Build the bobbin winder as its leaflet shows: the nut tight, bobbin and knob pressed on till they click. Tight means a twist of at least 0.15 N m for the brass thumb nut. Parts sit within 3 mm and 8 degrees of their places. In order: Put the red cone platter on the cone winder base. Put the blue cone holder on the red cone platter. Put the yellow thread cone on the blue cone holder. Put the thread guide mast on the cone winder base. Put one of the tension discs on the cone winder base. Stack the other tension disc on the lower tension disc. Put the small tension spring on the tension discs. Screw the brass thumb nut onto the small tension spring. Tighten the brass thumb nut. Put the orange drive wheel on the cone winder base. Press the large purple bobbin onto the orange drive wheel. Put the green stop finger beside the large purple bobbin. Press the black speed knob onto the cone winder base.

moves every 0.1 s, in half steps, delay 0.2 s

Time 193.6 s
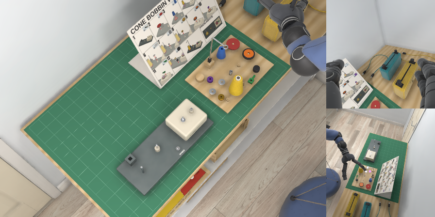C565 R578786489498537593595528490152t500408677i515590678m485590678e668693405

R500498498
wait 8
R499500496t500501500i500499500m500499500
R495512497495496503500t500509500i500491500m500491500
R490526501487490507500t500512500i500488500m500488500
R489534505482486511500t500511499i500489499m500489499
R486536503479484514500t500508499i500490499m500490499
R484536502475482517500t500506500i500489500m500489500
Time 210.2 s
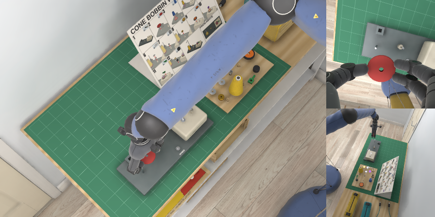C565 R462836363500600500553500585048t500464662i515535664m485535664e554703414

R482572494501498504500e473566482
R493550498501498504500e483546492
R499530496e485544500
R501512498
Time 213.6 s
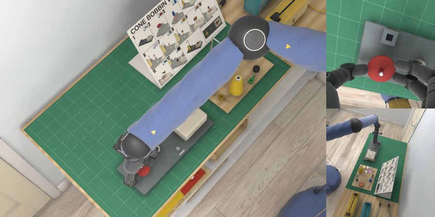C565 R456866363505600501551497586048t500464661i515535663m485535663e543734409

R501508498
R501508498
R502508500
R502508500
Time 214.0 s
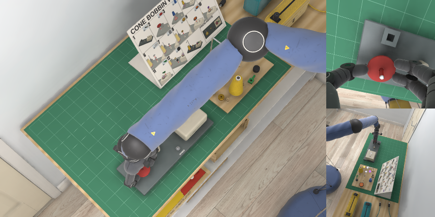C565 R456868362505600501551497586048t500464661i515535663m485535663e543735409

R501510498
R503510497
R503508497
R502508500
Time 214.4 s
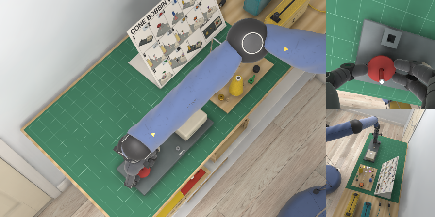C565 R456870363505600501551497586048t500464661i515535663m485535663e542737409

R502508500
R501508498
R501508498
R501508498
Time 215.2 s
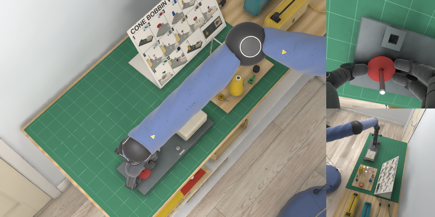C565 R456875363505600501551497586048t500464660i515535663m485535663e542740409

hold
hold
hold
hold
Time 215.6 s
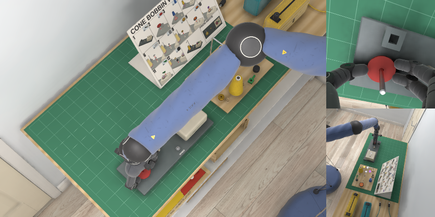C565 R456875363505600501551497586048t500464660i515535662m485535662e542740408

hold
R503496495
R503494495t500501500i500499500m500499500
R501492498t500499501i500501501m500501501
R502492500t500498503i500502503m500502503
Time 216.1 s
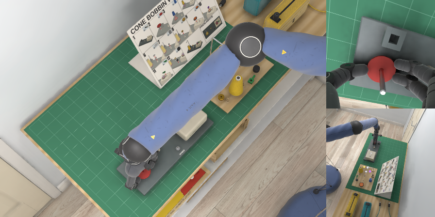C565 R456875362505600501551497586048t500464660i515535663m485535662e542740408

R502492500t500497505i500503506m500503506
R501492498t500497505i500503505m500503505
Ri500501502
Rt500498502
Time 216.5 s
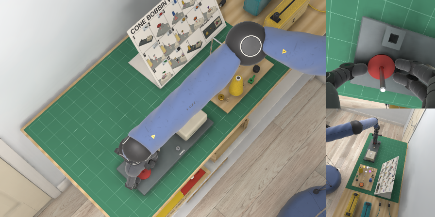C565 R456874362505600501551497586053t500462663i515538666m485537666e542739409

Rt500499500
Rt500498499
R501498498t500497499
R501478498
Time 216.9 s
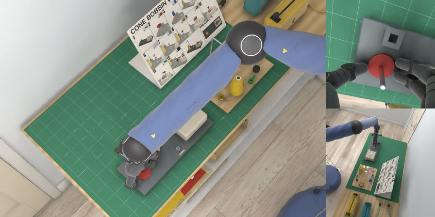C565 R456873362505600501551497586055t500462666i515539668m485539668e542739409

R506454499t500500499i500497494m500497494
R520430499500500508500t500505494i500496493m500496493
R538418503501500518500t500505494i500496493m500496493
R552426520499500529500i500496497m500496497
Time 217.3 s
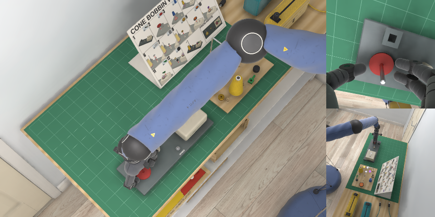C565 R456869362505600501551497586056t500460665i515538667m485538667e543736409

R563448537498498533500
R566462549499498537500t500501500
R567470559503500545500t500502500
R569474569505500550500t500500501i500498499m500498499e571466616
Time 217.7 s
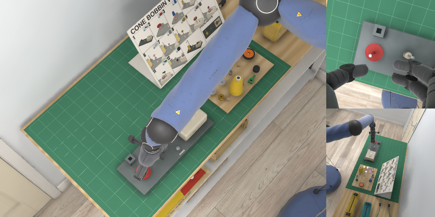C565 R466855367485599501550507586046t500465659i515533660m485533661e552721432

R571478577508498554500i500499500m500499500e570476606
R570480581510500553500t500501500e562478581
R569486585513502550500e552484565
R569488592516502547500e545500563
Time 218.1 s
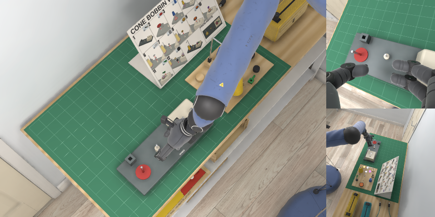C565 R480849382451587504544521587044t500465659i515531660m485531660e567712456

R570492598517504535500e543512563
R569494600517506518500e546508560
R567496601516506506500e555500560
R567498601516506500500e561494561
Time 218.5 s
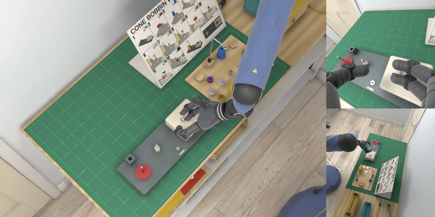C565 R494846402425565513538526589042t500466659i515531660m485531660e578710470

R567500602516506496500e564494558
R567502602515506494500e566496555
R565506601515508492500
R565508599514508490500
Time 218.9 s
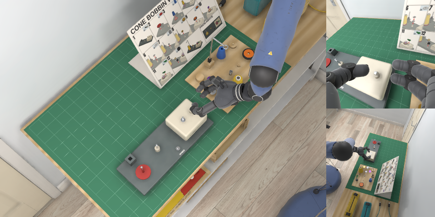C565 R509846425425562522540517590042t500466659i515531660m485531660e591709483

R562510596515506492500
R558512590513506493500e597544580
R553514586509506494500e613562589
R546514577505504497500e625568586
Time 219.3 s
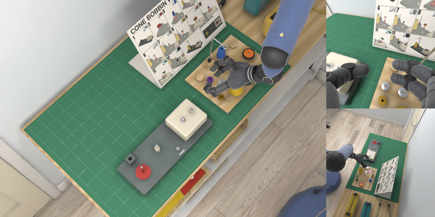C565 R523848447429564531545506589042t500466659i515531660m485531660e608710496

R541514570506502499500e631572578
R536514567e638576570
R529518567502500500500e640580561
R525520566e641580551
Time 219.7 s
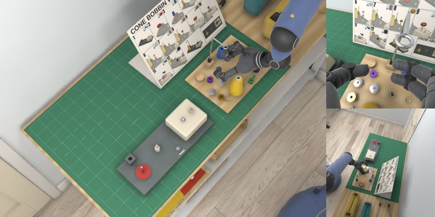C565 R533852465432564536547500588042t500466659i515531660m485531660e632723513

R520524563e632586541
R509532558e615594530
R498540548499498502500e588594523
R490536527e553572513
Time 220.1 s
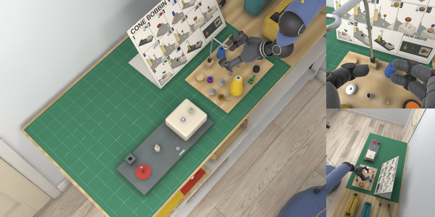C565 R539857480433565537547499588042t500466659i515531660m485531660e658738523

R488524511e528546505
R492510500e513526503
Re511512501
hold
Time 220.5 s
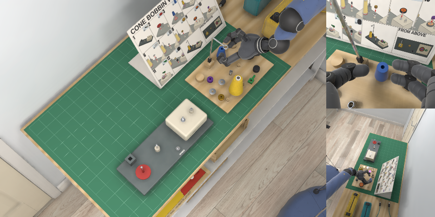C565 R538865487432564536546499589042t500466659i515531660m485531660e669752526

hold
R500506502e511514501
R500516506e515526502
R496522507e511530501
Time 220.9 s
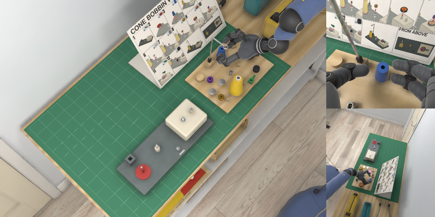C565 R538865487432564536546500589042t500466659i515531660m485531660e670753526

R491522504t500505500i500496500m500495500e505534503
R492516502t500506500i500495500e506528500
R496510501i500495500m500495500e509522502
R498502499t500503500i500495500m500495500
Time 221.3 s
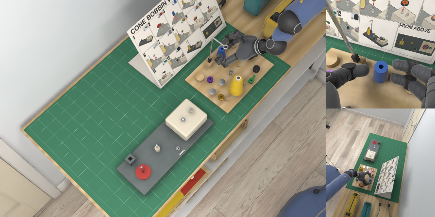C565 R536870489432564536546500589040t500468659i515530660m485530660e670758526

Rt500503500i500495500m500495500
Ri500495500m500495500
Rt500503500i500495500m500500499
Rt500499499i500495500m500500499
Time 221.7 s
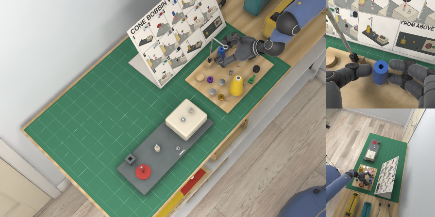C565 R536872490432564536546500589029t500473659i515524660m485524661e670761527

Rt500500499i500499500m500498499
Rt500503498i500499499m500495499
Rt500506498i500497498m500493498
R501494496t500507497i500495497m500492497
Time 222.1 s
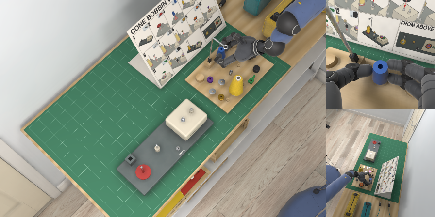C565 R535872490432564536546500589027t500473659i515520661m485524660e671761527

R501476496e516506500
R501452489t500506498i500495498m500491497e524506504
R501432463e504496501
R498424435t500507497e466478496
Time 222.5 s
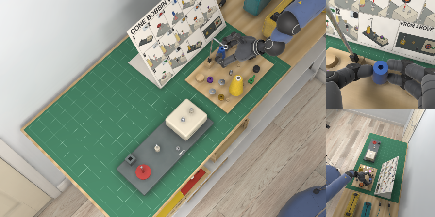C565 R536871490432564536546500589024t500475658i515520659m485524661e672761527

R483432407500498500500e418466494
R466446393e376466482
R452462393500498498500e353472474
R445480398500498498500e348476462
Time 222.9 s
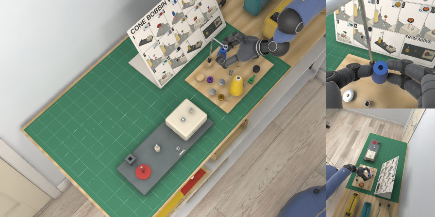C565 R534857477431564534545501589024t500475658i515519660m485523661e665757526

R438488402500498500500e345476453
R432486404500498500500e349474444
R428486403500496498500e356476438
R421482402500496500500e369478432
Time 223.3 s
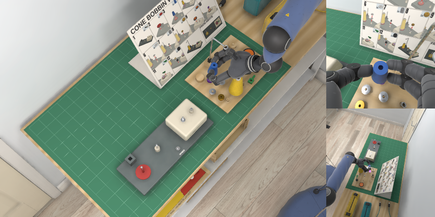C565 R523851456430564532543501590024t500475658i515519660m485523661e633751519

R419476401500496500500e376478426
R419472401500496500500e390476425
R421470400500496500500
R423466402498496500500
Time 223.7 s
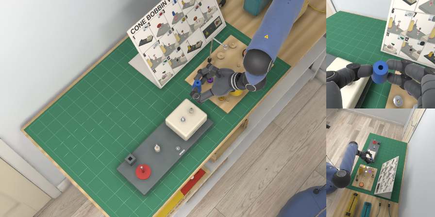C565 R505848436429564530540502591024t500475658i515519660m485523661e603745503

R425466400498496500500
R426470397500494502500e422486421
R428478395500494502500
R429484392
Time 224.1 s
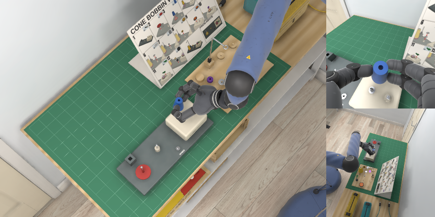C565 R488842415429565527538503593024t500475658i515519660m485523661e582741486

R431492392498496500500
R433504391499494502500
R436514395e441522414
R438524396500496502500
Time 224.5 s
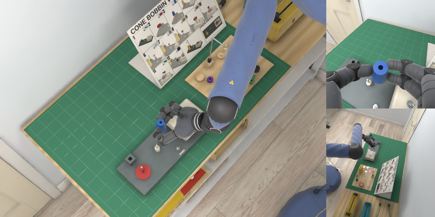C565 R472839392428565525535503594024t500475658i515519660m485523661e565740466

R447530406
R458536424
R473534451499498502500
R488530476
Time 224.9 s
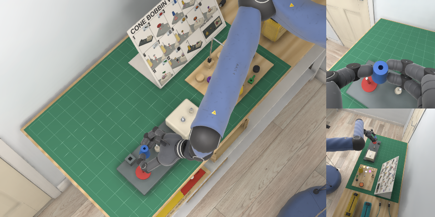C565 R458844371427564523533503594024t500475658i515519660m485523661e553745446

R498520492
hold
Rm500491495
hold
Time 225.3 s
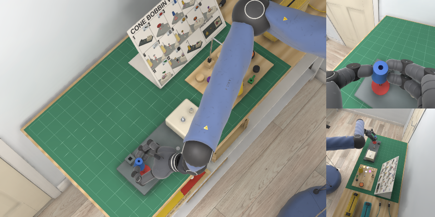C565 R454851364426564522532504595024t500475658i515519660m485523661e549750440

R501498498
hold
hold
R502498500
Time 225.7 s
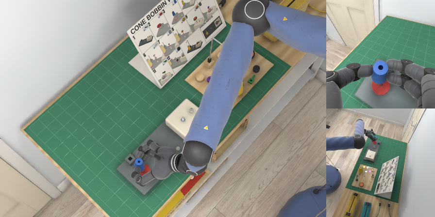C565 R454851364426564522532504595024t500475659i515519660m485523661e549750440

hold
hold
hold
R501498498501500498500
R503500495502500493500
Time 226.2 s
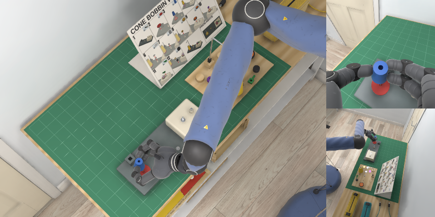C565 R454851364426564522532504595024t500475659i515519660m485523661e549750440

R502500491502500491500
R502500491501500489500
R502502493502500491500
R501502498
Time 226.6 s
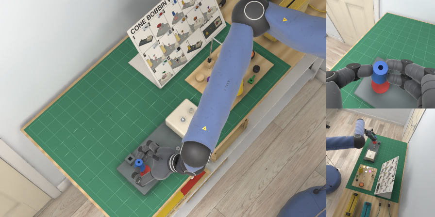C565 R454852363429567522532502595024t500475659i515519660m485523661e549750439

R501502498
R501502498
R501504498
R501506498
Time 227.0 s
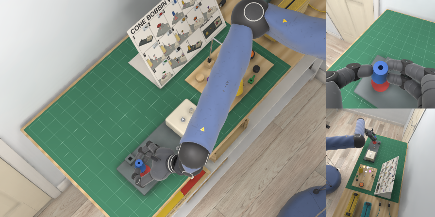C565 R454853363431569523532500595024t500475659i515519660m485523661e548750437

R503508497
R503510497
R503514497
R501496498
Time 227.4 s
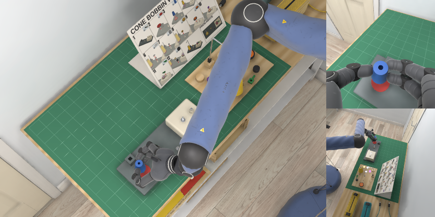C565 R454854363431569523532500595024t500475658i515519659m485523660e548751437

hold
hold
hold
hold
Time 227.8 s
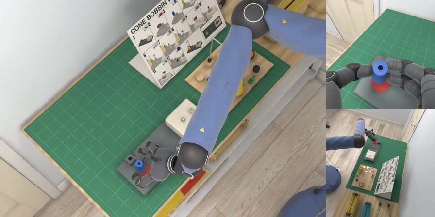C565 R454854363431569523532500595024t500475658i515519659m485523660e548751437

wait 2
R501496498
R503494497
R506494499499500496500
R506496499499500494500
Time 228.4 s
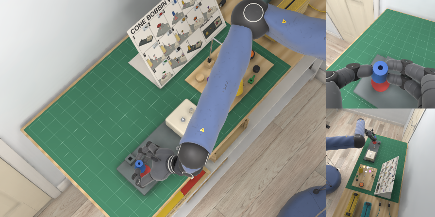C565 R454854363431569523532500595024t500475658i515519659m485523660e548751437

R502498500499500496500
R501502498
hold
R501502498
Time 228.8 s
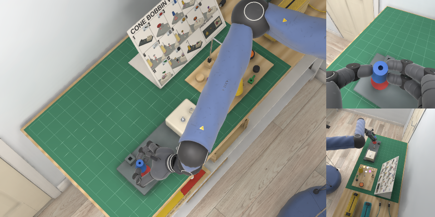C565 R455854363433571522532500595024t500475658i515519659m485523660e549750438

R501506498
R501510498
R501516498m500492497
R501498498
hold
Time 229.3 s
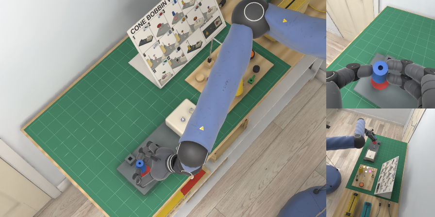C565 R455854363433571522532500595024t500475658i515519659m485523660e549751438

hold
hold
hold
hold
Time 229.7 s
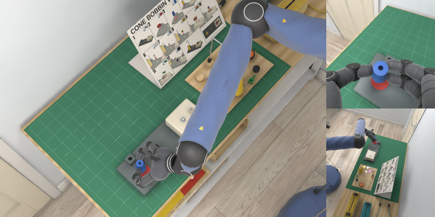C565 R455854363433571522532500595024t500475658i515519659m485523660e549751438

hold
R501500498
R501502498
R501504498
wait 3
R501500498
R502500500
hold
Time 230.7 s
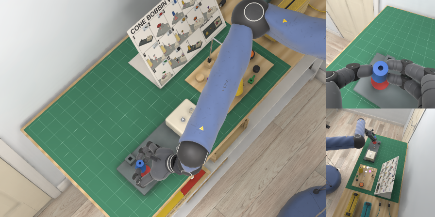C565 R455855363433571522532500595024t500475658i515519659m485523660e549751438

R503498497
R503498495
hold
R501496496
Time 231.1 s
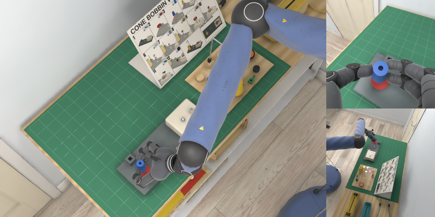C565 R455854363433571522532500595024t500475658i515519659m485523660e549751438

R499496496
R499500496
R501502498
R501504498
R501504498
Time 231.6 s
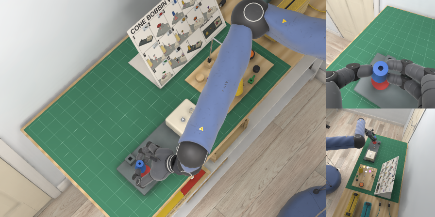C565 R455854363433571522532500595024t500475658i515519659m485523660e548751438

R503504497
R502502500
R500500500
R498500500
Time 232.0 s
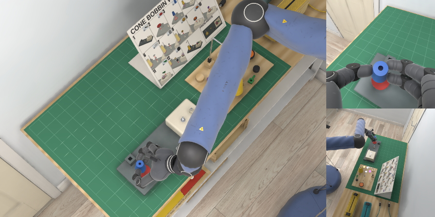C565 R455855363433571522532500595024t500475658i515519659m485523660e548751438

R500498502
R503498503
R501498504502500500500
R502496501
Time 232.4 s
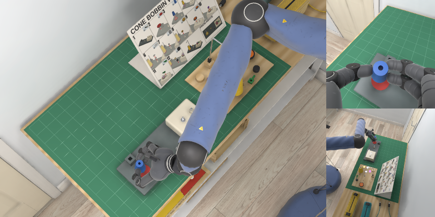C565 R455854363433571522532500595024t500475658i515519659m485523660e549751438

R505496497
R505498495
R503502495
R501504498
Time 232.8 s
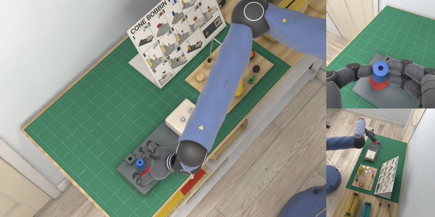C565 R455854364434571523532499595024t500475658i515519659m485523660e549751438

R501506498
R501504496
R501502496
R503500497
R503500495
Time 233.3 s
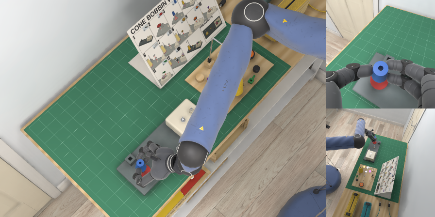C565 R455855364433571523532499595024t500475658i515519659m485523660e548751438

R503498495
R504498493
hold
R501496496
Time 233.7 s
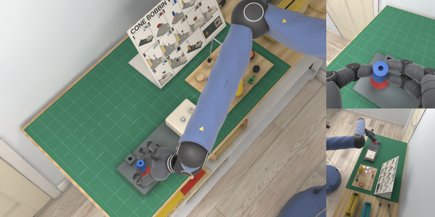C565 R455855363434571523532499595024t500475658i515519659m485523660e548751438

R499496496
R499498496
R501502496
R503504497
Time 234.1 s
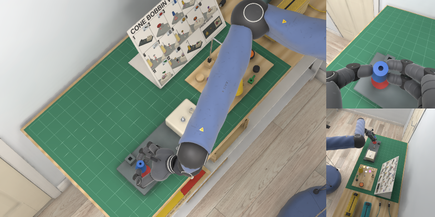C565 R455854363434571523532499595024t500475658i515519659m485523660e548751437

R501504498
R501504498
R501502498
R500500498
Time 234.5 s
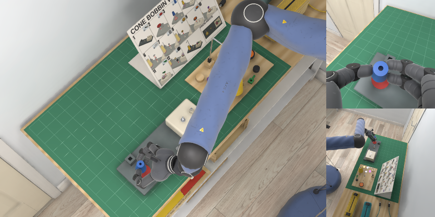C565 R455855363433571523532499595024t500475658i515519659m485523660e548751437

R498500499
R498498499
R497498497
R498498499
